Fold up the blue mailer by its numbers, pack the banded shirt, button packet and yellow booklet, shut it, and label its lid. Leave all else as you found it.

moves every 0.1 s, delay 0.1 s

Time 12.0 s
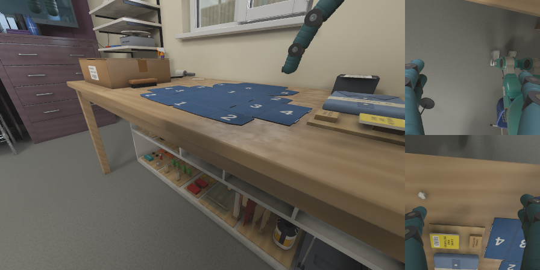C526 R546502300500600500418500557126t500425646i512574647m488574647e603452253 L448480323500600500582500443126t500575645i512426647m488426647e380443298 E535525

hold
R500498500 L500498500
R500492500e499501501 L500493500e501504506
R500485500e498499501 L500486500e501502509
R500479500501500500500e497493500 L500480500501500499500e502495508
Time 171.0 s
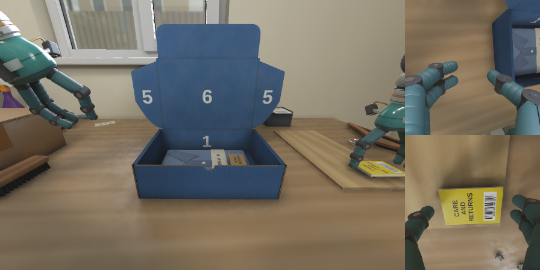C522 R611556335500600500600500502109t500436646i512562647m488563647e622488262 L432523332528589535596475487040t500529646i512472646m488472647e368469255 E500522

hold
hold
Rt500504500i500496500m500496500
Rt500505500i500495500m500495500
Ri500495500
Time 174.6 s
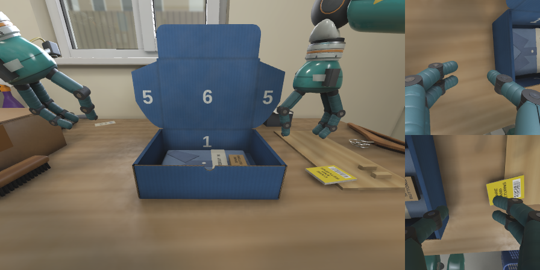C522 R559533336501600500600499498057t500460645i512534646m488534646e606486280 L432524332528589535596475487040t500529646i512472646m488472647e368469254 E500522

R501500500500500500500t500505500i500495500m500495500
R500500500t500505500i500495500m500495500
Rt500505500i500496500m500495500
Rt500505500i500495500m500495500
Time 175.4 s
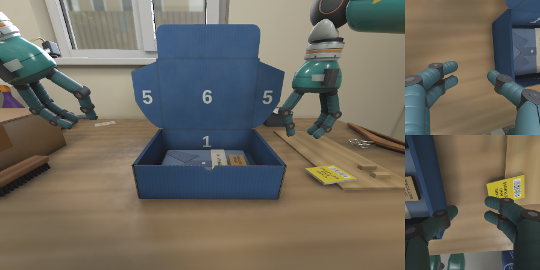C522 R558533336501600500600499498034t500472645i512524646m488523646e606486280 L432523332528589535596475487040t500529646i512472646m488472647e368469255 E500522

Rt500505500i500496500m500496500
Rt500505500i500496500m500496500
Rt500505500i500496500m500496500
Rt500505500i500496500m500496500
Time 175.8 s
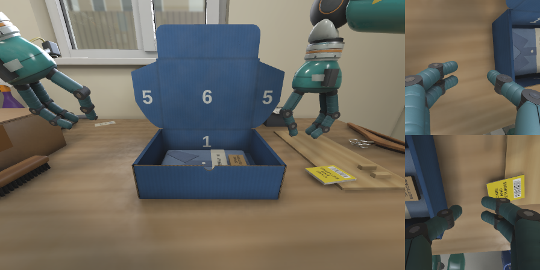C522 R558533336501600500600499498023t500478645i512519646m488518646e606486280 L432523332528589535596475487040t500529646i512472646m488472647e368469255 E500522

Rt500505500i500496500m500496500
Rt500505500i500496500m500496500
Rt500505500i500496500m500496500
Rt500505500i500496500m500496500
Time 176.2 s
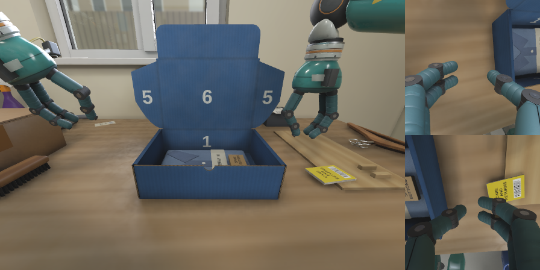C522 R558533336501600500600499498012t500484645i512514646m488514646e606486280 L432523332528589535596475487040t500529646i512472646m488472647e368469255 E500522

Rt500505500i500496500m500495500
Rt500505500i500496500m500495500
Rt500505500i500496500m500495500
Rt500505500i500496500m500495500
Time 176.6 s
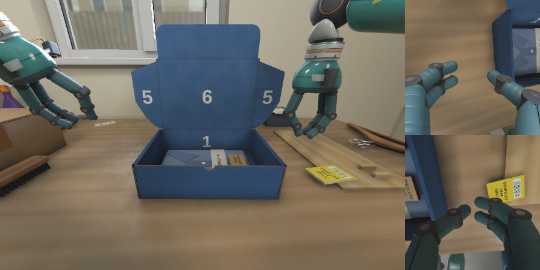C522 R558533336501600500600499498001t500490645i512510646m488508647e606486280 L432523332528589535596475487040t500529646i512472646m488472647e368469255 E500522

R501501500500497500500t500493500i500506500m500508500
R503503499500490500500t500483500i500515500m500517500
R507505499500480500500t500475500i500523500m500524500
R511508498500466500500t500473500i500527500m500527500
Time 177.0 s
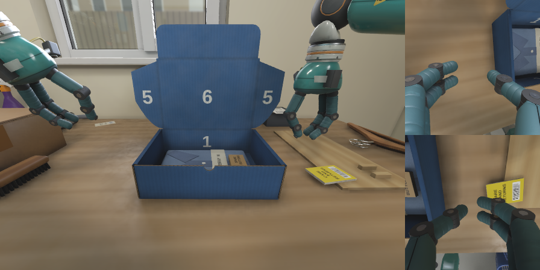C522 R560534336501600500599499514028t500477646i512522647m488521647e607486279 L432523332528589535596475487040t500529646i512472646m488472647e368469255 E500522

R514511497500456500500t500474500i500526500m500527500
R514513496499453500500i500518500
R515512497499452501500
R515512497500451501500
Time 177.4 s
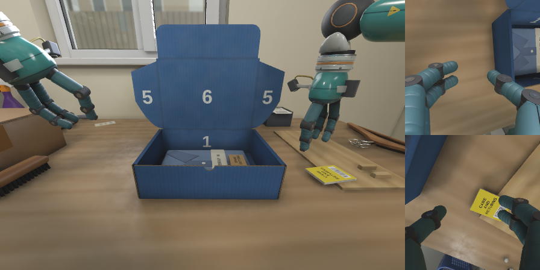C522 R566540334500600500567500574078t500452646i512546647m488547647e611485276 L432523332528589535596475487040t500529646i512472646m488472647e368469255 E500522

R515512496500451500500
R515512496500452500500
R514511497500456500500
R511509498500466500500
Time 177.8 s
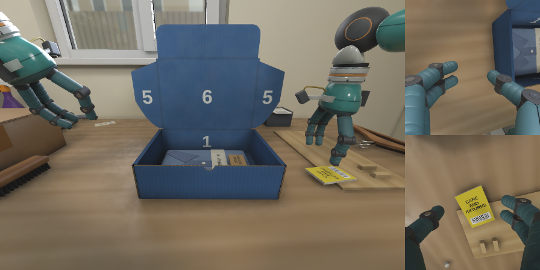C522 R573545333500600500503500600080t500451646i512547647m488548647e615484272 L432523332528589535596475487040t500529646i512472646m488472647e368469255 E500522

R506505499500477500500
R503502499500489500500
R501501500
hold
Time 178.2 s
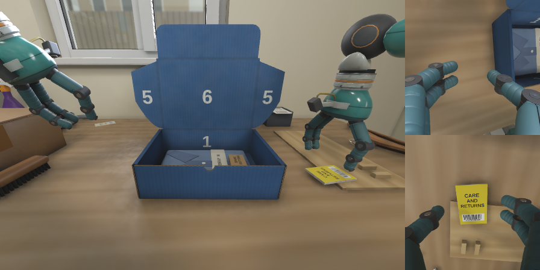C522 R574546332500600500482500598080t500451646i512547647m488548647e616484271 L432523332528589535596475487040t500529646i512472646m488472647e368469255 E500522

hold
R498510500
R497521499
R498527499
R498527500
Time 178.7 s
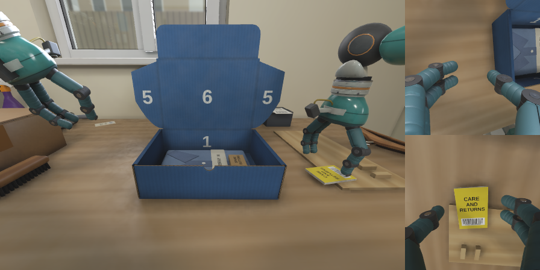C522 R574552332500600500482500598080t500451646i512547647m488548647e615488271 L432524332528589535596475487040t500529646i512472646m488472647e368469255 E500522

R499520500
R500512499
R500505500
hold
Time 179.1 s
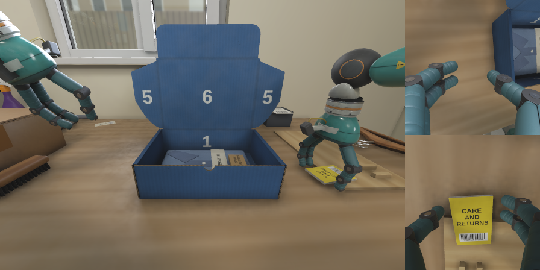C522 R573560332500600500482500598080t500451646i512547647m488548647e614490271 L432523332528589535596475487040t500529646i512472646m488472647e368469255 E500522

R500500500
Rt500505500i500496500m500496500
Rt500506500i500495500m500495500
Rm500495500
Ri500495500m500495500
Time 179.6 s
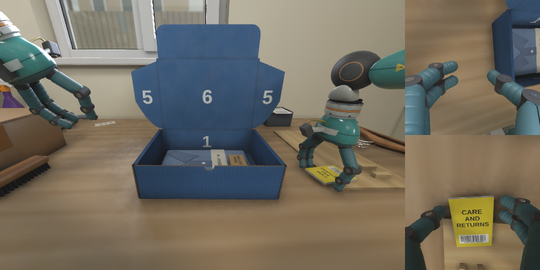C522 R573560332500600500482500598072t500455646i512544647m488544647e614491271 L432523332528589535596475487040t500529646i512472646m488472647e368469255 E500522

Rt500504500i500495500m500495500
Rt500504500i500495500m500495500
Rt500504500i500495500m500495500
Rt500505500i500495500m500495500
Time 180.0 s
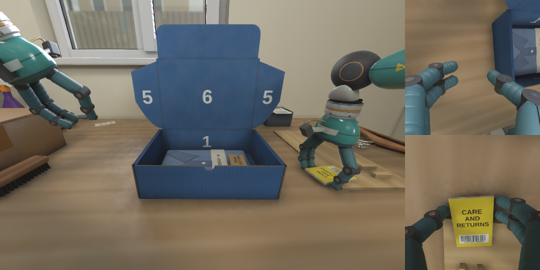C522 R573560332500600500482500598062t500459646i512539647m488539647e614490271 L432523332528589535596475487040t500529646i512472646m488472647e368469255 E500522

Rt500505500i500495500m500495500
Rt500500499i500495500m500495500
Rt500503500i500498500m500498500
Rt500508499i500496499m500496499
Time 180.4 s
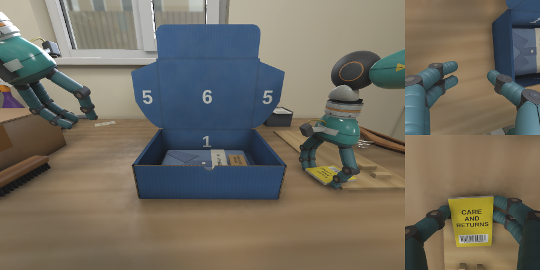C522 R573560332500600500482500598057t500460645i512535647m488535647e614490271 L432523332528589535596475487040t500529646i512472646m488472647e368469255 E500522

Rt500514498i500493499m500493499
hold
Ri500490499m500491499
Rt500512498i500490498
hold
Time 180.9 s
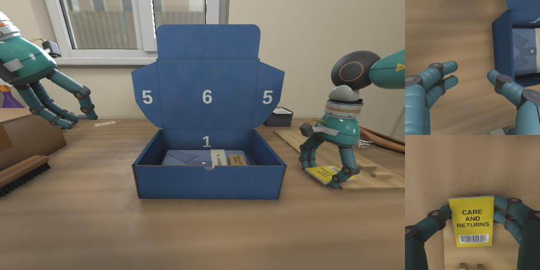C522 R573560332500600500482500598055t500463645i512535647m488535647e614490271 L432523332528589535596475487040t500529646i512472646m488472647e368469255 E500522

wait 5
R500489500
R500478500
R500473501
R500477500
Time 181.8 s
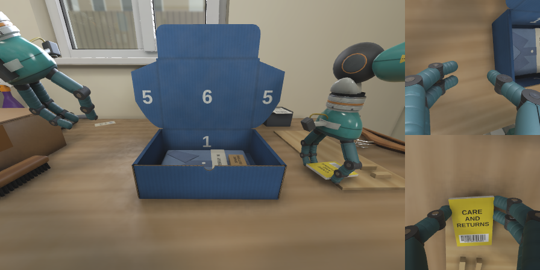C522 R573554332500600500482500598055t500463645i512535647m488535647e615487271 L432523332528589535596475487040t500529646i512472646m488472647e368469254 E500522

R500485500
hold
hold
hold
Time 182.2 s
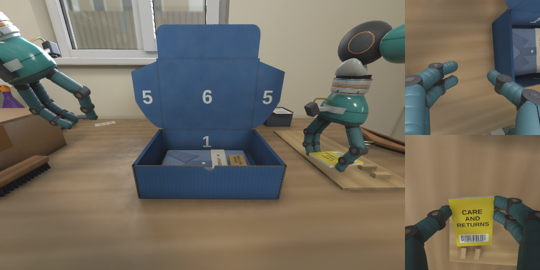C522 R573549332500600500482500598055t500463645i512535646m488535647e616485271 L432524332528589535596475487040t500529646i512472646m488472647e368469255 E500522

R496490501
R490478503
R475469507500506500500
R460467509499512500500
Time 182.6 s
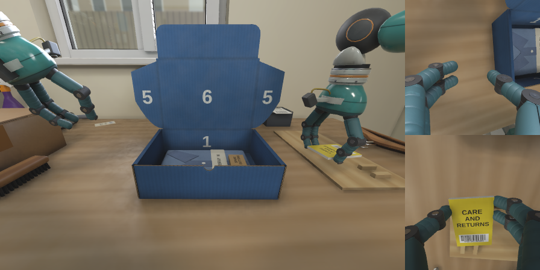C522 R568541334500600500486500599055t500463645i512535646m488535647e613483275 L432523332528589535596475487040t500529646i512472646m488472647e368469255 E500522

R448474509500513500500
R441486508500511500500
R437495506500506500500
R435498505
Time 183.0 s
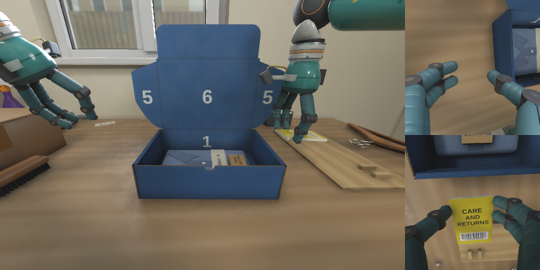C522 R543533337500600500501500600040t500471644i512529645m488529646e597482286 L432524332528589535596475487040t500529646i512472646m488472647e368469255 E500522

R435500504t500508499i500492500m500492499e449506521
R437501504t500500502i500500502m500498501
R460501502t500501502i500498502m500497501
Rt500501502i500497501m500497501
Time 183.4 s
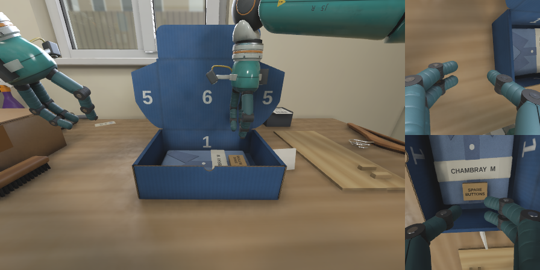C522 R519533339500600500501500600032t500475645i512525647m488525646e577484294 L432524332528589535596475487040t500529646i512472646m488472647e368469254 E500522

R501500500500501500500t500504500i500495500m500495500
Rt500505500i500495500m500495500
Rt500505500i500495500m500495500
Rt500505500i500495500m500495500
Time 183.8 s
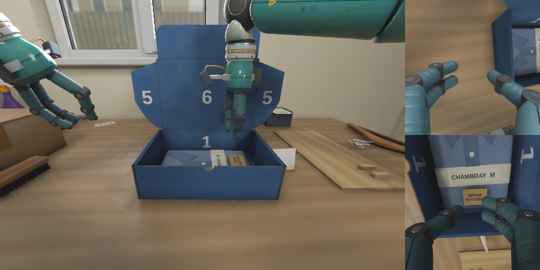C522 R518533339500600500502500600021t500481645i512519647m488519647e577483294 L432524332528589535596475487040t500529646i512472646m488472647e368469254 E500522

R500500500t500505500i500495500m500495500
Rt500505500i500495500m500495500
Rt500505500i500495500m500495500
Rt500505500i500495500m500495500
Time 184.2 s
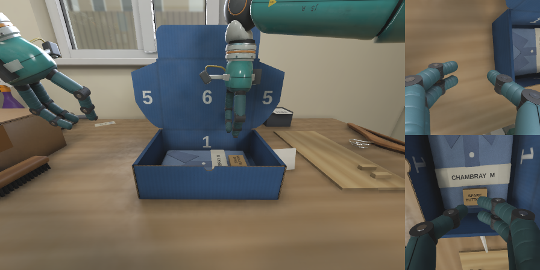C522 R518533339500600500502500600010t500487645i512513647m488513647e577484294 L432524332528589535596475487040t500529646i512472646m488472647e368469254 E500522

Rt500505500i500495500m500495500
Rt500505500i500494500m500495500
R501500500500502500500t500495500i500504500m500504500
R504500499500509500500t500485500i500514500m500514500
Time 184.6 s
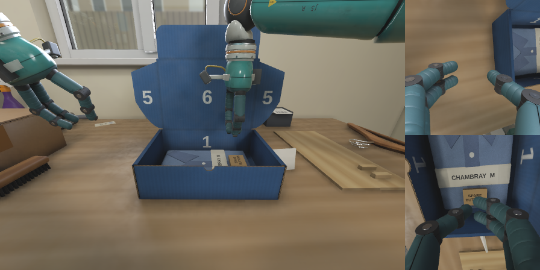C522 R519533339500600500503500600001t500491645i512509647m488509647e577484294 L432524332528589535596475487040t500529646i512472646m488472647e368469254 E500522

R509500498500518500500t500482500i500517500m500517500
R516499496500532500500
R522499495500544500500
R524499495500550500500
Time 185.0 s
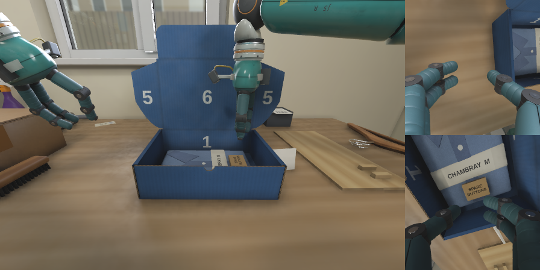C522 R525533337500600500547500588035t500473646i512525647m488525647e583485292 L432524332528589535596475487040t500529646i512472646m488472647e368469254 E500522

R524500495500551500500e522498492
R524500496500551500500
R523501498500551500500
R521503500500551500500
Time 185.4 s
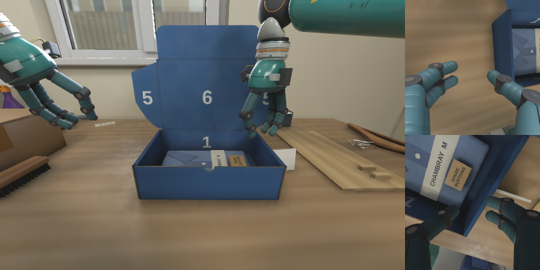C522 R535533336499600500595501531036t500473646i512526647m488526647e592485288 L432524332528589535596475487040t500529646i512472646m488472647e368470254 E500522

R520503503500551500500
R518504505500550500500
R517506507500551499500
R515506509500551499500
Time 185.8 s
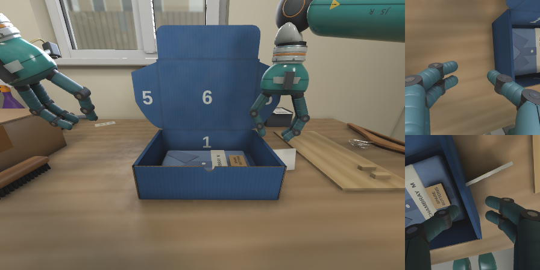C522 R544535338500600500590500457036t500473646i512526647m488526647e596488286 L432524332528589535596475487040t500529646i512472646m488472647e368470254 E500522

R514507511500551500500
R514508511500550500500
R514508511500548500500
R510506509500538500500
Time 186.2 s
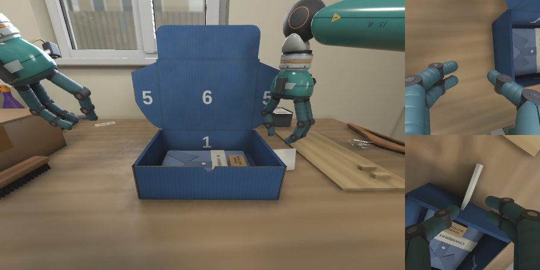C522 R550538342500600500536500407036t500473646i512526647m488526647e596490285 L432524332528589535596475487040t500529646i512472646m488472647e368469254 E500522

R507504506500525500500e498506500
R504502503500513499500
hold
hold
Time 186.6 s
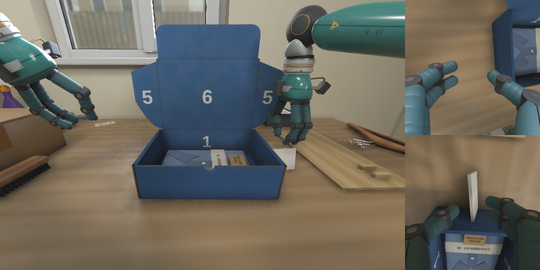C522 R552539344500600500512500401036t500473646i512526647m488526647e595491285 L432524332528589535596475487040t500529646i512472646m488472647e368469254 E500522

hold
R500511498
R501522497
R501528498
